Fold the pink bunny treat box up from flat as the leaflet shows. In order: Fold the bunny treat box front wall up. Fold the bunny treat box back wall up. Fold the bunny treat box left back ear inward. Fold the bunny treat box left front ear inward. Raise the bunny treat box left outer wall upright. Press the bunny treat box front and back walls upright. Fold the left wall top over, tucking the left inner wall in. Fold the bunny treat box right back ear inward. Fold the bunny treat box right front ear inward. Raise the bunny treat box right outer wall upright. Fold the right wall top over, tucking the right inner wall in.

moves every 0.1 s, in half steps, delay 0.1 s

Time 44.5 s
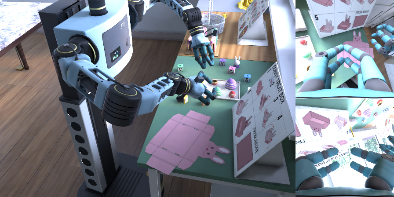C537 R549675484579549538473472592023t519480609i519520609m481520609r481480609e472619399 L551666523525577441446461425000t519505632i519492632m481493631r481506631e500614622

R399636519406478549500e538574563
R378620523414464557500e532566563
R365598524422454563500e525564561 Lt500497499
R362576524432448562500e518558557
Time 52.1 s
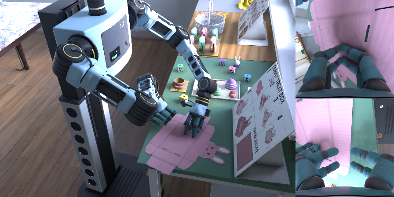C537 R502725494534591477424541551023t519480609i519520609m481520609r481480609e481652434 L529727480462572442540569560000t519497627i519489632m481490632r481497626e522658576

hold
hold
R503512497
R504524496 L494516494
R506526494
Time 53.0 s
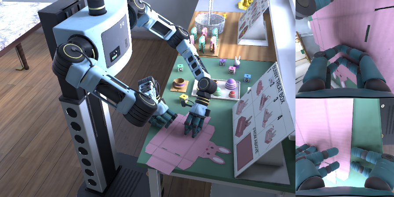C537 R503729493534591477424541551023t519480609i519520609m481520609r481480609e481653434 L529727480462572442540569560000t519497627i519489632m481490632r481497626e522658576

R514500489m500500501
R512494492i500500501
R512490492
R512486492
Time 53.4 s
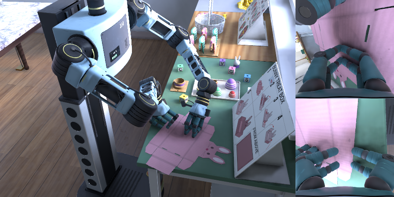C537 R504729492533592478424540550025t519480609i519522609m481522609r481480609e481652433 L529727480462572442540569560000t519497627i519489632m481490632r481497626e522658576

R512480492i500496499m500496499
R514476489i500495498
R519474488i500494498m500494498
R522476485i500493497m500493497
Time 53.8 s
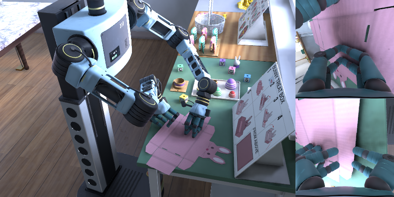C537 R505725492533592478423540550027t519480609i519524611m481524611r481480609e481651432 L530727479462572442540569560000t519497627i519489632m481490632r481497626e522658575

R526476484i500492497
R530480479i500492496m500492496
R532486478i500492497m500492497
R527494482i500493498
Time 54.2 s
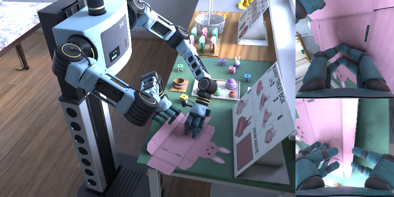C537 R507720490533592478423540550024t519480609i519521609m481521609r481480609e482648429 L530727479462572442541569560000t519497627i519489632m481490632r481497626e522658575

hold
Ri500499502m500499502
Ri500502504m500502504
Ri500504505m500504505
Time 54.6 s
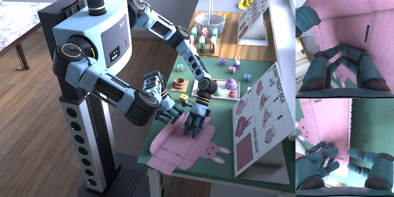C537 R510719489533592478423540550017t519480609i519513605m481513604r481480609e483647428 L530727479462572442541569560000t519497627i519489632m481490632r481497626e522658575

Ri500506506m500506506
R496506498501500501500i500507506m500507506
R479504504503500506500i500508507m500508507
R459510503503502506500i500508506m500508506
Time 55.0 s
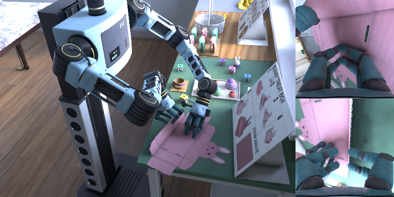C537 R510719489533592478423540550018t519480609i519514606m481515606r481480609e483647428 L530727479462572442541569560000t519497627i519489632m481490632r481497626e522658575

R444520496i500507505m500507505
R438532484501500501500i500502500m500502500
R445544472i500499498m500499498
R460546464m500497497
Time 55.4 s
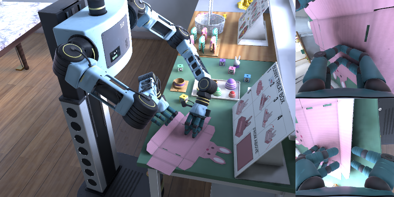C537 R502722489531593479423537551026t519480609i519522612m481522612r481480609e481649427 L530727479462572442540569560000t519497627i519489632m481490632r481497626e522658576

R475536460i500498498
R492520463
R509508469
R517498478
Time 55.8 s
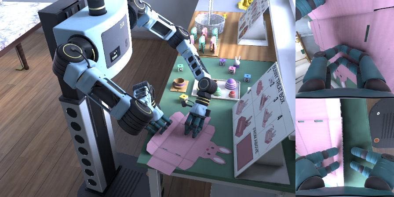C537 R496728482531593479423537551024t519480609i519520610m481520609r481480609e477651422 L530727479462572442540569560000t519497627i519489632m481490632r481497626e522658576

R517488483
R516478488
R514472489
R520470486e509474489
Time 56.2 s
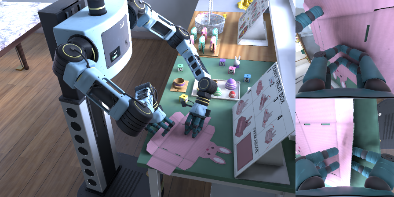C537 R499727479531593479422537551024t519480609i519520609m481520609r481480609e477649419 L530727479462572442540569560000t519497627i519489632m481490632r481497626e522658576

R524470482
R529474481
R532480478
R533486477i500499499
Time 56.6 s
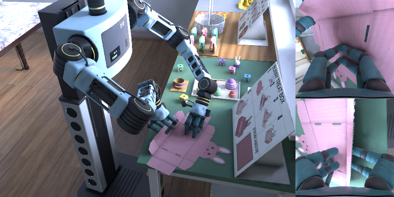C537 R503722477531593479422537551024t519480609i519521610m481521610r481480609e478644417 L530727479462572442540569560000t519497627i519489632m481490632r481497626e522658575

R535494475m500498499
R535500475
R535506475i500498498m500498498
R529512478m500497498
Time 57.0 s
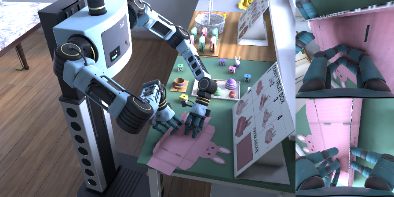C537 R509720473531593479422537551024t519480609i519521610m481521610r481480609e478642414 L530727479462572442540569560000t519497627i519489632m481490632r481497626e522658575

R522518482i500498499
R514518486i500499500
R509512492i500500501
R499502499
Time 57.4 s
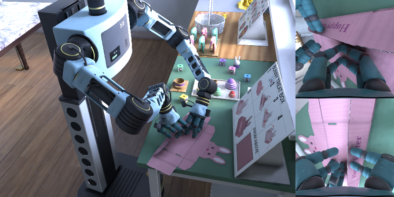C537 R513722470531593479422537551022t519480609i519519608m481520608r481480609e478642414 L530727479462572442540569560000t519497627i519489632m481490632r481497626e522658575

R486492508i500501501m500498500
R474486519
R464488532i500501501
R459500539m500500501
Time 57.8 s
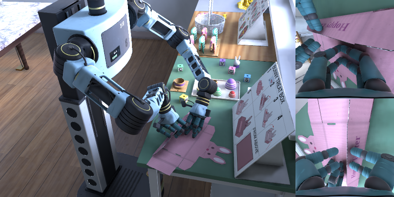C537 R511722471531593479423537551023t519480609i519519609m481518608r481480609e478642414 L530727479462572442540569560000t519497627i519489632m481490632r481497626e522658575

R458518543
R464526537m500501501
R474522525
R486514511m500502500
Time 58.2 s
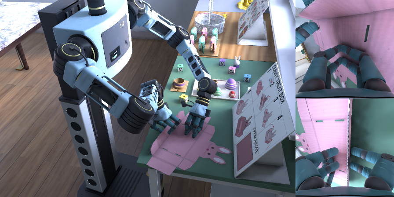C537 R505723478531593479423537551023t519480609i519520609m481518609r481480609e478646419 L530727479462572442540569560000t519497627i519489632m481490632r481497626e522658575

R493506504
Rm500501500
hold
hold
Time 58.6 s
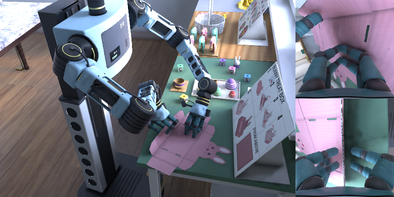C537 R503725480531593479423537551023t519480609i519520609m481520609r481480609e478647420 L530727479462572442540569560000t519497627i519489632m481490632r481497626e522658575

R500500497t500505500i500495500m500495500r500505500
R502500496 L492510497
R502500496500498500500t500505500i500495500 L492482497
Rt500505500i500495500m500495500r500505500 L492454497
Rt500505500i500495500m500495500r500505500 L490446496e511480517
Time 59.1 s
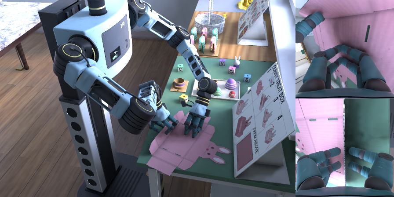C537 R503725479531593479422537551014t519485609i519515609m481515609r481485609e478647420 L529726479462572442540569560000t519498628i519490632m481490632r481498626e522657576

Rt500505500i500495500m500495500 L489458497
Rt500505500i500495500m500495500r500505500 L489478497
R497500500t500505500i500495500m500495500r500505500 L490488496
R496500496t500505500i500495500m500495500 L490492496
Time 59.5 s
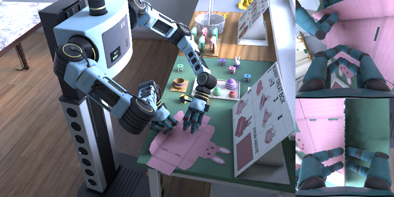C537 R503725480531593479422537551002t519491609i519510609m481510609r481490609e478647420 L528719478462571441540570559000t519498628i519490632m481490632r481498626e524655578

R493500493t500502500i500497500m500495500r500505500 L489492494
R489500488t500502498i500496497m500497498r500503498 L489492494t500486490i500535477m500535476r500479484
R486500486500502500500t500506494i500490491m500491492r500509492 L489490494t500491494i500526485m500527484r500487491
R485502481t500510490i500484484m500486485r500514485 L489490494t500498498i500517492m500518491r500496497
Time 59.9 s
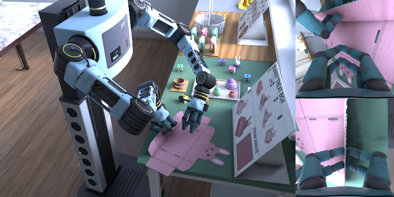C537 R502725478531593480422537551000t519493609i519508610m481507610r481493609e478647419 L527718477461571441540570559000t519499628i519490632m481490632r481498627e524654579

R485502481t500511490i500484484m500485485r500515485 L487490495t500504501i500506497m500507496r500505501
R486500483t500510492i500485486m500486487r500514487 L487492495t500504501i500504498m500506497r500505502
R490500487i500485487r500514489 L489492494m500505498r500504501
R493500493t500509493
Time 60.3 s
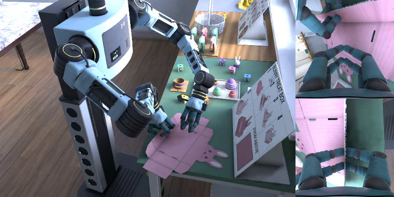C537 R500725475531593479422537551000t519495607i519506608m481506607r481494607e476646416 L525716477461571441540570559000t519504629i519491631m481491631r481504628e524654579

hold
hold
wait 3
R496500501
Lt500499500
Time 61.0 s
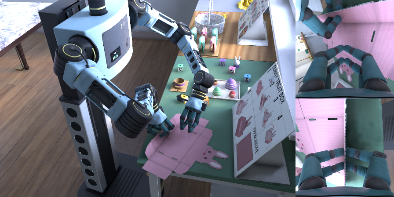C537 R499725475531593479422537551000t519495607i519506608m481506607r481494607e476646415 L524716476461571441540571559000t519505629i519491631m481492631r481506629e524654578

Li500504498
R499498501
Lm500504499r500498500
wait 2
Rt500505497i500492494m500492494r500507494
Rt500501500i500501500m500499500r500499500 Lr500497499
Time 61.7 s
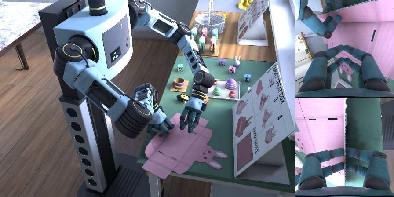C537 R499725475531593479422537551000t519495607i519506608m481506607r481494607e476646415 L524716476461571441540571559000t519504629i519491631m481493631r481506629e524654578

Rt500498500i500502500m500502500r500498500
Rt500496500i500504500m500504500r500496500
Rt500489500i500510500m500511500r500490500 Lm500504498
Rt500487500i500513500m500514500r500487500
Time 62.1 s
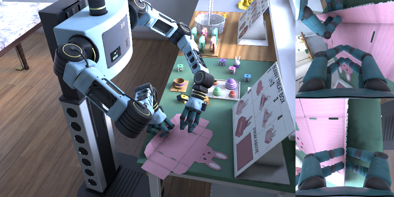C537 R499725475530593479422537551001t519492608i519509608m481508608r481491608e476646415 L524716476461571441540571559000t519504629i519491631m481493632r481506629e524654578

Rt500490501i500509500m500510501r500490501
Rt500496501r500495501
Rm500501501r500499501
hold
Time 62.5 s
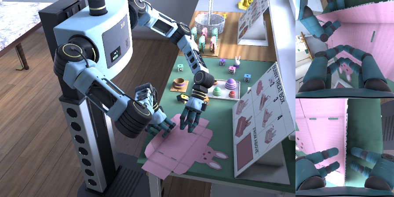C537 R499725475531593479422537551023t519481609i519520609m481520609r481480609e476646415 L524716476461571441540571559000t519504629i519491631m481493631r481506629e524654578

R497498500
R496492501
R490476504
R483452511
R487436495504498507500
R502434465509496519500 Lt500499500
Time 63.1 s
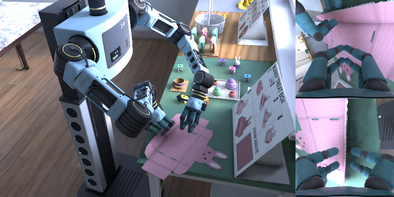C537 R498721476531593480422537551023t519481609i519520609m481520609r481480609e476645415 L524716476461571441540571559000t519504629i519491631m481493631r481506629e524654578

R521444430516492531500
R535458406519490537500
R544470392522490537500
R548480388522490537500
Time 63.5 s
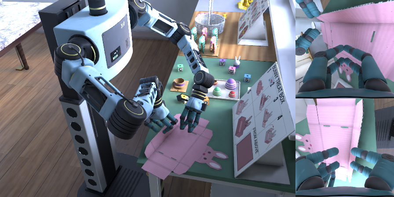C537 R500712466517598487416521550023t519481609i519520609m481520609r481480609e471636403 L524716476461571441540571559000t519504629i519491631m481493631r481506629e524654578

R553490391523490539500
R563502395523490539500
R570518405520490539500 L482502487r500498499
R577534415520490539500 L454506461
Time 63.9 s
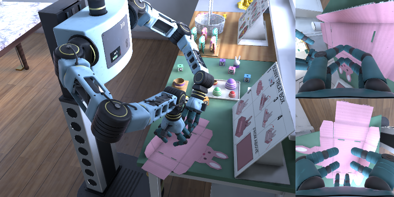C537 R509710448493600501411494546023t519481609i519520609m481520609r481480609e464629395 L524716476461571441540570559000t519504629i519491631m481493631r481506629e524654579

R568558435520490539500 L425512436
R551584457522490537500 L413514423500502500500
R526582478516492529500 L411520424
R507554493510494516500 L418532429e486526430
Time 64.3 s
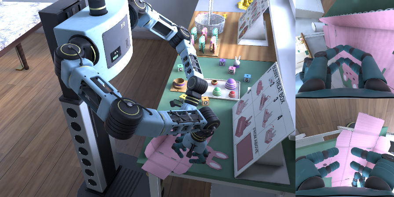C537 R521719435469594513414466538023t519481609i519520609m481520609r481480609e473635404 L514718467461571441540570559000t519504629i519491631m481493631r481506629e523657572

L435538446
L461538468
L483536488
L496532498i500505499
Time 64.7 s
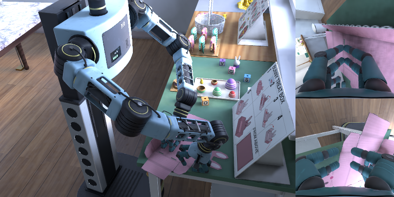C537 R522725434462591516416458534023t519481609i519520609m481520609r481480609e476640411 L503724456460571442540570559000t519504629i519491631m481493631r481506629e521662562

L500526503m500503499
L500524503t500493497i500518491m500517491r500488494
L499522501t500486492i500532480m500531480r500478486
Lt500483489i500538473m500537473r500474480
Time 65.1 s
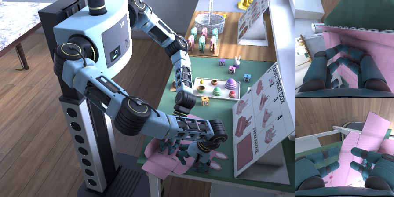C537 R522725435462591516415459534023t519481609i519520609m481520609r481480609e476640411 L503726456461571441540570558000t519500627i519489632m481490632r481501627e520663560

Lr500475481
Lm500537473
Lr500476482
Lt500486490i500537473r500477482
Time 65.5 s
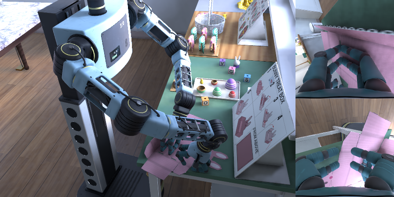C537 R522725435462591516415459534023t519481609i519520609m481520609r481480609e476640411 L503727456463573442541569560000t519497626i519489632m481491632r481498626e520662560

Lt499485490i500538473m500538472r500475482
hold
R501500499
hold
R501500499
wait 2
R497512494496500501500
R495520491491500503500
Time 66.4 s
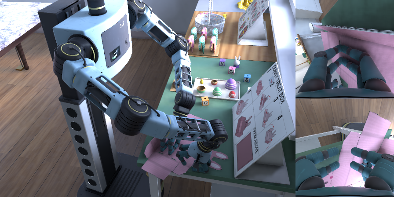C537 R522725435462591515415459534023t519481609i519520609m481520609r481480609e477640412 L503727456463573443541569560000t519497626i519489632m481490632r481498626e520662560

R492522494
R492516500
R490510504499500501500
R489504505
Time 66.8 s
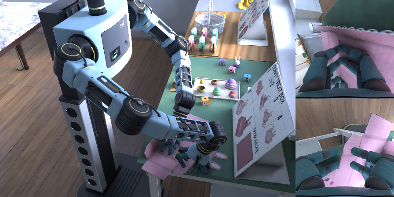C537 R521728434461591512416459536023t519481609i519520609m481520609r481480609e477642413 L503727456463573443541569560000t519497626i519489632m481490632r481498626e520662560

R487502507
R487500507
R488496508e499492490
R490492507
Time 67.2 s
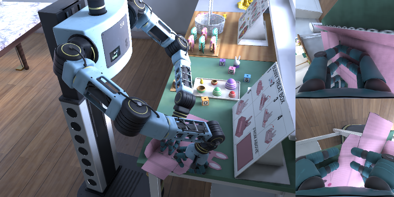C537 R520729435461591512416460536023t519481609i519520609m481520609r481479609e476642412 L503727456463573443541569560000t519497626i519489632m481490632r481498626e520662560

R491486505
R491482505r500506500
R488476508r500508498
R486474511r500510497
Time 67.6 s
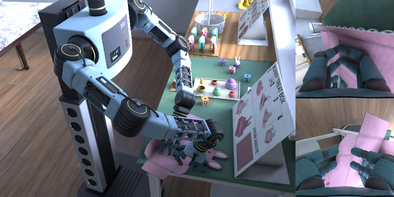C537 R519726435461591512416460537023t519481609i519520609m481520609r481474611e476640409 L503727456463573443541569560000t519497626i519489632m481490632r481498626e520663560

R483474514r500512496
R477476516r500514494
R474480519r500516493
R471486522r500518492
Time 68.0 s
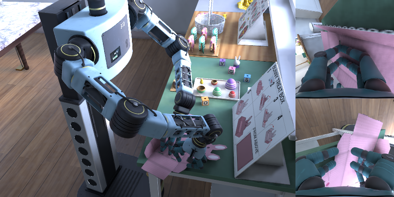C537 R517722436462592512416460538023t519481609i519520609m481520609r481472613e474637406 L503727456463573443541569560000t519497626i519489632m481490632r481498626e520663560

R474494519r500518493
Rr500513496
Rr500505501
Rr500495504
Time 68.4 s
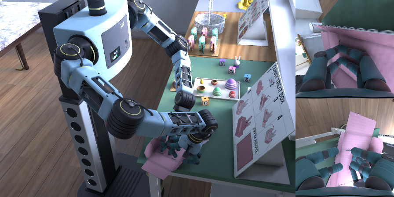C537 R514719439461591512416460537023t519481609i519520609m481520609r481489604e472636404 L503727456463573442541569560000t518497626i519489632m481490632r481498626e520663560

Rr500491505
hold
R506500492503500500500r500494503
R516496476506502497500
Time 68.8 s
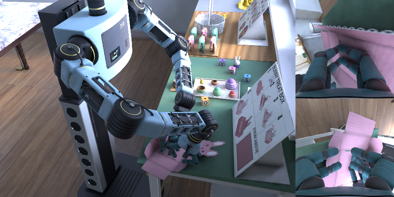C537 R513720439461591512416459536023t519481609i519520609m481520609r481484608e472636404 L503727456462573443541569560000t518497626i519489632m481490632r481498626e520663560

R528502465507504496500 L501502507
R536514463r500499500 L509476521
R532526472 L523460544
R519526488 L538458569t500484490i500538473
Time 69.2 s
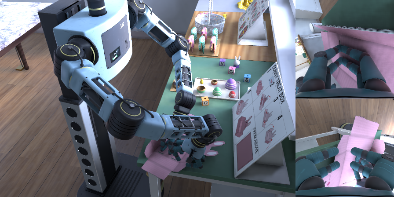C537 R518720434462591516416459536023t519481609i519520609m481520609r481481609e473637405 L503726457462572443541569560000t518498627i519490632m481490632r481498626e521663562

R509524497 L548472587497504503500
R503524500 L552486595
R500522500 L552498592e500472569
R497518500 L550512587
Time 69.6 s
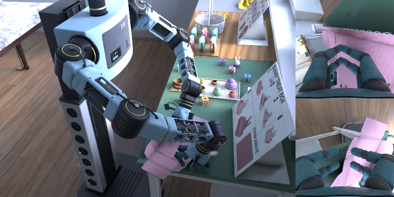C537 R521725432462591516416459536023t519481609i519520609m481520609r481481609e475640408 L511721470461571442541570558000t518498627i519490632m481490632r481498626e522658575

R496514501 L541522569500502500500
R496514501 L523532542t500489493i500531481m500531480r500482488
R496510501 L508536517t500495497i500522488m500523488r500490494
Ri500500501 L500536503t500501500i500512494m500513494r500500499
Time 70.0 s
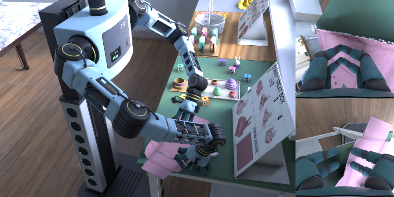C537 R520728432462591516416459536023t519481609i519520609m481520609r481481609e475641410 L518724483460571442541571558000t518498627i519490632m481490632r481498626e521656583

L499530499t500505502i500506498m500506497r500505502
Lt500501500i500512495m500513494r500499499
L499522501t500492495i500526485m500527484r500486491
R503502500 L499522501t500485490i500538473m500538473r500476481
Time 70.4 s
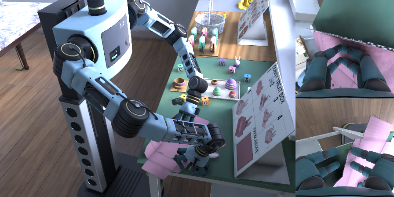C537 R520728433462591516416459536023t519481609i519520609m481520609r481481609e475641410 L518727483460572443542570558000t519499627i519488632m481489632r481499627e521657581

Lt500485490i500538473m500538472r500476481
Lr500477482
Lt500486491i500538473m500539472
hold
